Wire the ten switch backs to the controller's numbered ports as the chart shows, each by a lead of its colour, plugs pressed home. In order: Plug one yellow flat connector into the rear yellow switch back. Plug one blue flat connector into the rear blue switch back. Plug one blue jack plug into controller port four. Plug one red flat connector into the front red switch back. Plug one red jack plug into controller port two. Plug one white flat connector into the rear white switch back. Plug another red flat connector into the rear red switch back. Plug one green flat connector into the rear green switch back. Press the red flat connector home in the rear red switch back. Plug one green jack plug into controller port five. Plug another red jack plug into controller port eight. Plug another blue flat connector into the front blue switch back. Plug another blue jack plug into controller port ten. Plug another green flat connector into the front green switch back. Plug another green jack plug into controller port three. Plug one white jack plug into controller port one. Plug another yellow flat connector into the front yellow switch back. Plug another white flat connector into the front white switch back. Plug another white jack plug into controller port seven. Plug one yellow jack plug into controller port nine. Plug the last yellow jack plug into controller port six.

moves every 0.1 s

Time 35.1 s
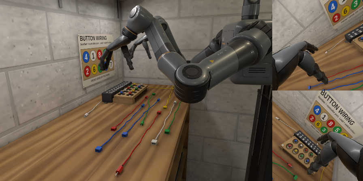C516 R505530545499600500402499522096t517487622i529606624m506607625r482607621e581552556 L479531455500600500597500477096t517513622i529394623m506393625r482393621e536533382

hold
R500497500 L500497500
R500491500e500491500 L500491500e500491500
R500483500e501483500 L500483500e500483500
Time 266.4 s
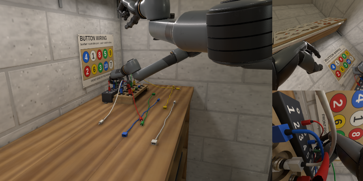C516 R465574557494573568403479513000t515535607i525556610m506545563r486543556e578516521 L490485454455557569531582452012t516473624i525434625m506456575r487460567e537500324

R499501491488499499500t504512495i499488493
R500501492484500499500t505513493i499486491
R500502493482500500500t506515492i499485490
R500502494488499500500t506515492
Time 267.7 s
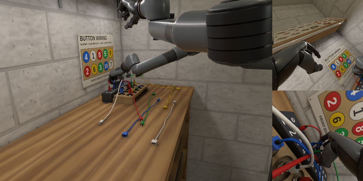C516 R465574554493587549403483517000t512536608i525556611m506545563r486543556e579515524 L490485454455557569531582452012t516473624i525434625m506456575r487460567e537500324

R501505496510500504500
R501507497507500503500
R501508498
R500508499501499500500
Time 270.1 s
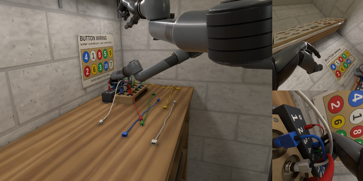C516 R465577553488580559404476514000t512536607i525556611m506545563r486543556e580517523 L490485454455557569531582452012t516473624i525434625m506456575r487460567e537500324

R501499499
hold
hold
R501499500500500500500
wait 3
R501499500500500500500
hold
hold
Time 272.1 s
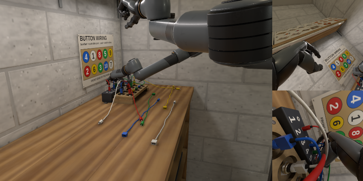C516 R465575553489579560404476514040t513510619i527588621m506543576r487540567e580517523 L490484453455557569531582452012t516473624i525434625m506456575r487460567e537500324

R502505501t508485501i500497500
R503504499t509485500m500501501
R503500497t509487500i500499500
R503496494m500501500
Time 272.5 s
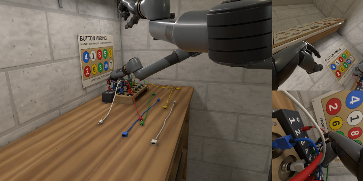C516 R466574552489580560404477514050t520499619i527586621m506544577r487540567e581516524 L490485453455557569531582452012t516473624i525434625m506456575r487460567e537500324

R502490492t505494499m500500499
R501484491t501498499
R501481491t499500499m500499498
R502481493t498503500
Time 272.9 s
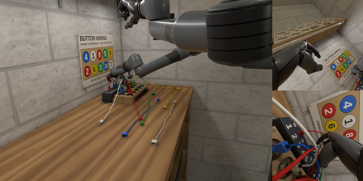C516 R466567549489580559404476514049t522499619i527585621m506544575r487540567e582515527 L490485454455557569531582452012t516473624i525434625m506456575r487460567e537499324

R501481493t497503500i500502499 L500500499
R500481494t497503500
R500480497t497503499 L500500500
R501479497i500503500e500490506
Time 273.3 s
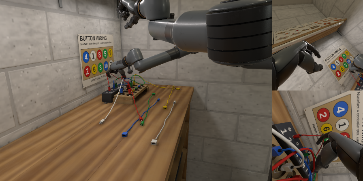C516 R467560547489580560404476514044t518504618i527585620m506544575r487540567e583513529 L489485454455557569531582452012t516473624i525434625m506456575r487460567e537499324

R501477497t498500500e500488507
R501478498
R501480498i500503500
R500482499t499499500
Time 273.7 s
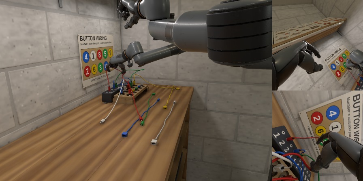C516 R467551545489579560404476514045t517504619i527587620m506544575r487540567e584508532 L489485453455557569531582452012t516473624i525434625m506456575r487460567e537500324

R500486500
R500492499t500501500i500501500 L501500500
Rt501502500i500499500
R500500500i500498500
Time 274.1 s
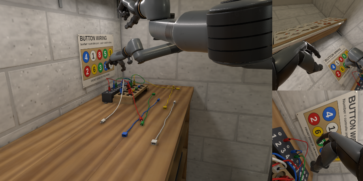C516 R467548545489580560404476514044t517505619i527588620m506544575r487540567e584507532 L490485453455557569531582452012t516473624i525434625m506456575r487460567e537500324

hold
hold
hold
hold
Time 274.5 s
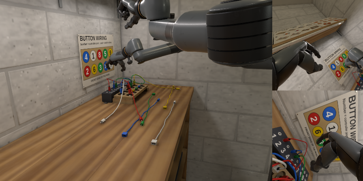C516 R467548546489580560404476514043t517506619i527587620m506544575r487540567e584507532 L490485454455557569531582452012t516473624i525434625m506456575r487460567e537500324

hold
hold
hold
hold
R502496496499500500500t500506493i500494493
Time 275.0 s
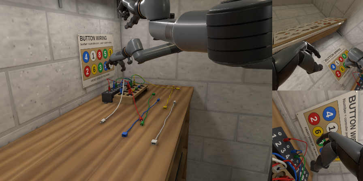C516 R467548546489580560404476514043t517506619i527587620m506544575r487540567e584507532 L490485454455557569531582452012t516473624i525434625m506456575r487460567e537500324

R505491491497500499500t500512489i499489489
R510488482493499499500t500512490i499489490
R514487472488498499500t500510495i499490496
R519489460482498497500t500509499i499491499e511497509
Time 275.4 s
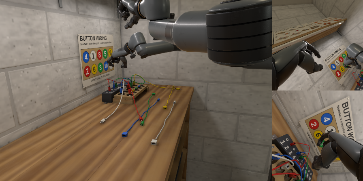C516 R470544537489585551404478515023t517519608i526573609m506544575r487540567e586506535 L490485454455557569531582452012t516473624i525434625m506456575r487460567e537500324

R523491453477497496500t500506500i500498500e511498509
R524494448474496496500t501503499i500498498m500500499r500500499e513503508
R525498447473496496500t500496500i500497500m500500501r500500499e512507505
R526500446474497496500t500501500i500496500r500499500e512510503
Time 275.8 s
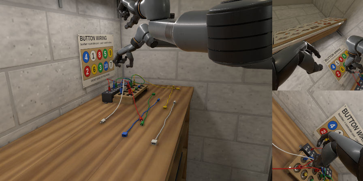C516 R481542514492598516402489516015t518524607i526568608m506544574r487540566e592507538 L490485453455557569531582452012t516473624i525434625m506456575r487460567e537500324

R526503446474497496500i500496501m500500501r500500501e511513501
R525509447474496495500t500504500
R524515449475496495500t500504500
R522523452477497495500t500503499i500497499m500500499r500500499
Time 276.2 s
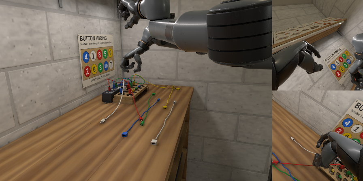C516 R492545490498598479401501513010t517527608i526564609m506544575r487540567e597515538 L490485453455557569531582452012t516473624i525434625m506456575r487460567e537500324

R520529457479497496500t501507497i500492496m500500497r500500497
R517534463483498497500t500500499i500499500m500500499r500500499
R514536470488499497500t499499501i500503501m500500501r500500501
R511538476493499498500t499498502
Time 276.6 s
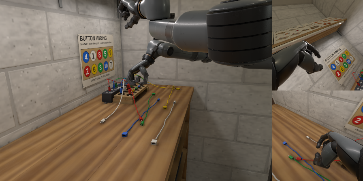C516 R500558473504589455401509509006t518530607i525562608m506544574r487540566e603526534 L490485454455557569531582452012t516473624i525434625m506456575r487460567e537500324

R508539481497499500500
R507539484
R507538485e506514490
R506533487
